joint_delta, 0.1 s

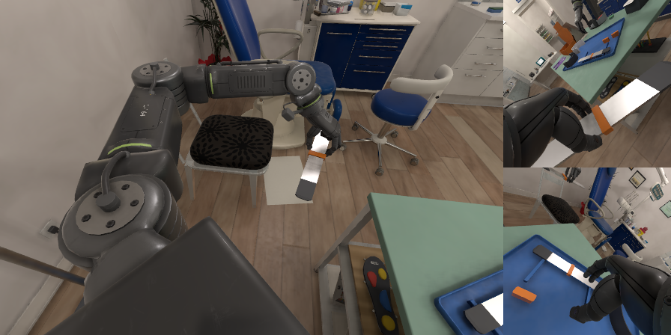R joints 58 67 -45 80 103 -77 -49, 534 -396 158, 0 0 -100, 58 82 0, 52, tips 13 7 105, 20 72 105, 5 72 105, -8 33 56, -18 33 50. L joints 89 64 -89 101 110 -58 -35, 515 230 158, 1 -1 -100, -42 91 -1, 35, tips 12 -13 104, 20 -60 105, 5 -60 105, -8 -36 47, -18 -35 43. Torso joints 718. Base. Head 48 49. Camera 107 58 545, 44 49 -76, 74 -67 0

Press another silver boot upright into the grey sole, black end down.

R499501500501501501500501t500500500i500500500m500500500r500500500l500500500 L501500500501500499501485t502478495i499510498m500512496r500500500l500500500 B508502555 E499500
